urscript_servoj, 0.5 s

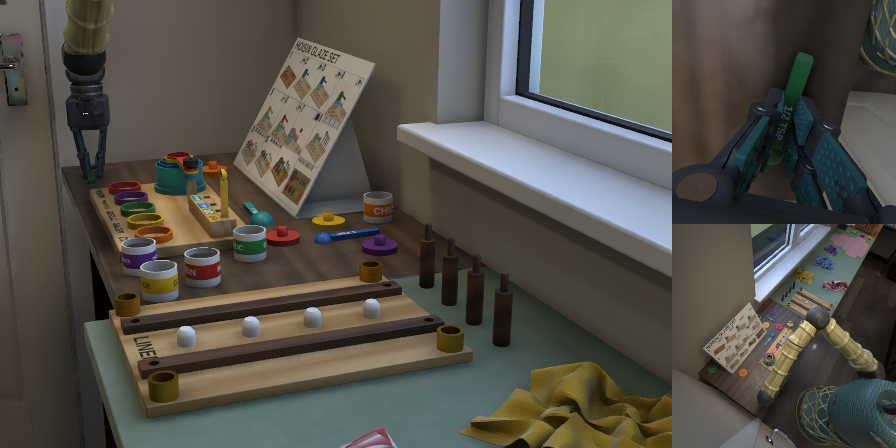R joints 123 4 55 107 -60 -54 13, 602 162 19, 0 -1 -100, -93 36 0, 13. Torso joints 503. Base. Camera 89 -1734 497, 47 83 -30, 87 -50 0
servoj([2.1535, 0.0646, 0.9527, 1.8605, -1.0538, -0.9451, 0.2276])
rq_move(226)
set_torso([0.503])
set_base([0.000, 0.000, 0.0000])

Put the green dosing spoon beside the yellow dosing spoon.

servoj([2.1187, 0.1053, 1.0035, 1.8595, -1.1031, -1.0042, -0.0310])
rq_move(238)
set_base([0.000, 0.000, 0.0002])
